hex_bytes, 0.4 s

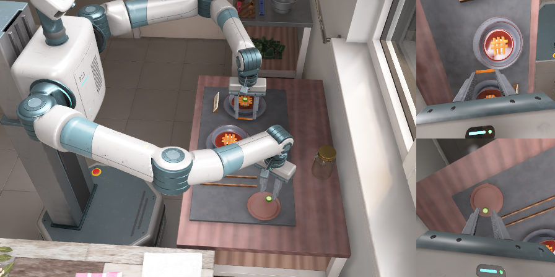R 191 1187 834, 0 100 0, -80 0 60, 35. L 128 1148 1160, 1 100 0, -100 1 8, 54. Base. Camera 1255, -1 74 67, 100 1 0

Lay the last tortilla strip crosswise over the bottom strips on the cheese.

800800800800800800B999919DA98F80180B7E896E800800800
